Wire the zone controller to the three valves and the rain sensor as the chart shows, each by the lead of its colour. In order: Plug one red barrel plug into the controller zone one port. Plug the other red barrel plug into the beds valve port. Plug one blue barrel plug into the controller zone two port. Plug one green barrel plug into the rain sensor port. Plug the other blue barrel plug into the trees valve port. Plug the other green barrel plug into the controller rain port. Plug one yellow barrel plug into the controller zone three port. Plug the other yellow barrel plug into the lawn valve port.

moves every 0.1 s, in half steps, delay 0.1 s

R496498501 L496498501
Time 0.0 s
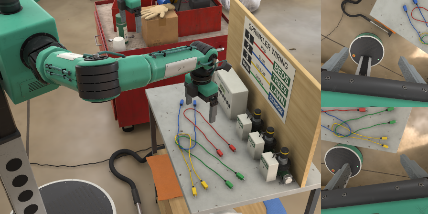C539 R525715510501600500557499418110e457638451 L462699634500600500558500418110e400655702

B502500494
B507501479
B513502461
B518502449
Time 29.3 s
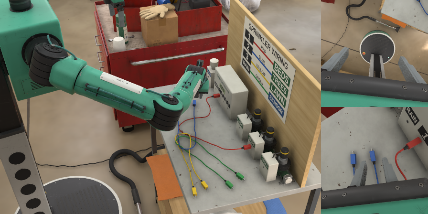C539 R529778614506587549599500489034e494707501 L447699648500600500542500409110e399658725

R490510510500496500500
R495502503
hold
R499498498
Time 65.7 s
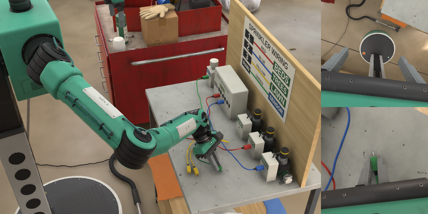C539 R545788514540587470440500420013e473705460 L447698647500600500542500409110e399658725

R493438568499480498500e520488518
R493458595500478500500
R493478609500476500500
R491492613500476500500
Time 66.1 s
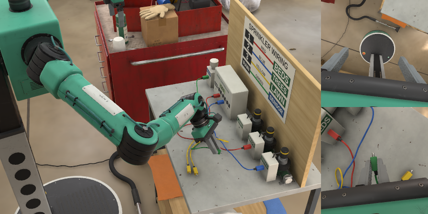C539 R544776527544587476451500413013e476703463 L446698647500600500542500409110e399658725

R491496613500476500500
R489496614500478500500e537524572
R489496614500478500500e537520574
R491496613499478498500e533520577
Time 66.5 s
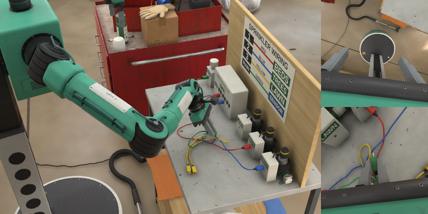C539 R543775551547587483466500406013e483708476 L447698647500600500542500409110e399658725

R491496613502476499500e527520578
R489496614502476499500e526518579
R489496614502476499500e524516583
R489496614500476500500e521514587
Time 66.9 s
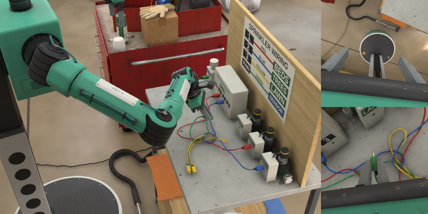C539 R541775575549587491483500402013e489712492 L447698648500600500542500409110e399658725

R490496612500478500500e517512588
R490496612500478500500e515508589
R489496614502476499500e511506590
R491498613502476499500e506506590
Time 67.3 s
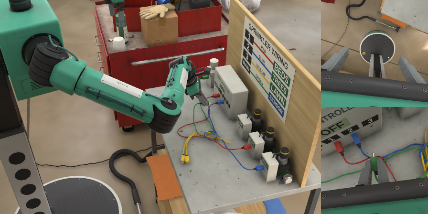C539 R540775599550587499499499400013e493714509 L447699648500600500542500409110e399658725

R496504607502478499500e504504590
R506510600502480499500
R517520578502482499500
R528528551502484499500
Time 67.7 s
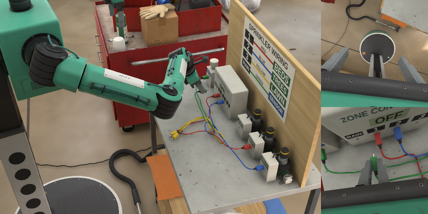C539 R540776622549587507515500401013e494715528 L447699648500600500542500409110e399658725

R530528526502490499500
R522520511
R509510503500498500500
hold
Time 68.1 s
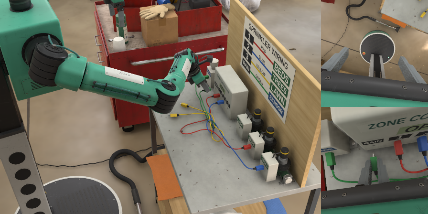C539 R545782630549587511523500403013e493717536 L447698648500600500542500409110e399658725

R499498498
hold
hold
hold
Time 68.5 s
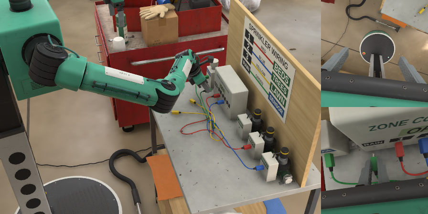C539 R546783630549587511524500403013e493717536 L447698648500600500542500409110e399658725

R499498498
R498498497
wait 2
R499498498
hold
R501498497
R504496495
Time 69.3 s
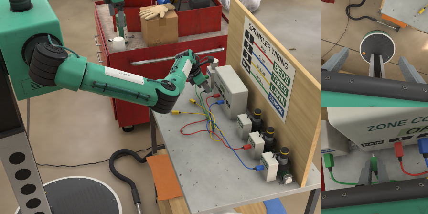C539 R546783629549587511524500403013e493717536 L447698648500600500542500409110e399658725

R507494495
R508494497
R506496498
R504496499
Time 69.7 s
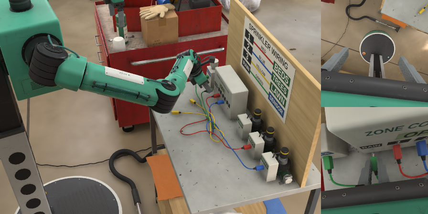C539 R548782629549587511524500403013e493717535 L447698648500600500542500409110e399658725

R504496499
R507496500
R510498500
R511498502
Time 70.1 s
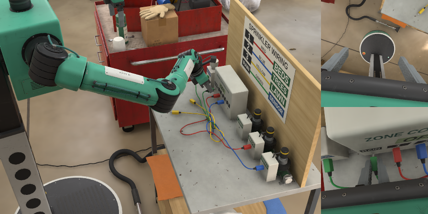C539 R549782629549587511524500403013e493716536 L447698648500600500542500409110e399658725

R513498501
R516500501
R517500503
R518500502
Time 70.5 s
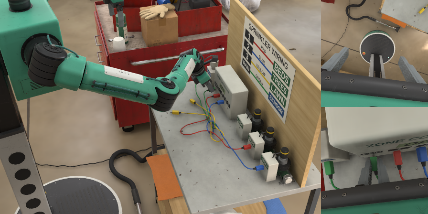C539 R550782629548587511524500403013e493716537 L446698648500600500542500409110e399658725

R522500504
R521500502
R524500503
R502500499500500500500
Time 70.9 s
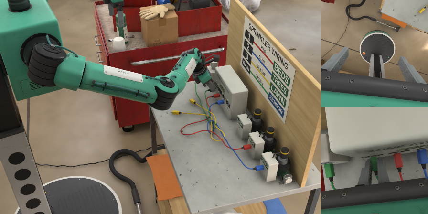C539 R551782630547588511523499403013e493716539 L446698648500600500542500409110e399658725

R502500499501500497500
hold
hold
hold
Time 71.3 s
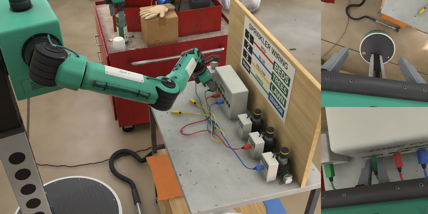C539 R551782630548587510523499403013e493716538 L447699648500600500542500409110e399658725

R502500499502500499500
hold
R499500498
R495500496501500497500
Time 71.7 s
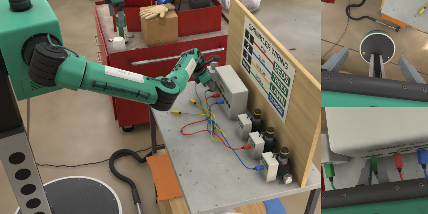C539 R551782630548587511523500403013e493716538 L446698648500600500542500409110e399658725

hold
hold
hold
R495498496501500502521
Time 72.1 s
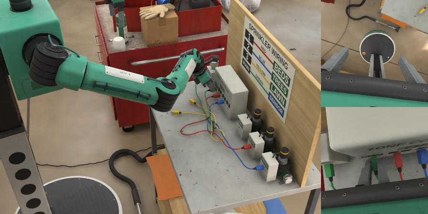C539 R551782630549586511523499403013e493717537 L447699648500600500542500409110e399658725

hold
hold
hold
R492492496
